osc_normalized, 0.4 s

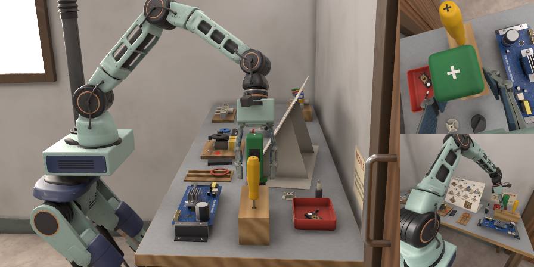R 559 -290 126, 1 -41 -91, -100 -3 1, 68. Base. Camera 612 -1420 556, -16 95 -28, 99 15 -5

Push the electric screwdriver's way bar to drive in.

[-0.086, -0.019, -0.072, 0.000, 0.000, 0.000, 0.02, 0.000, 0.000, 0.000]
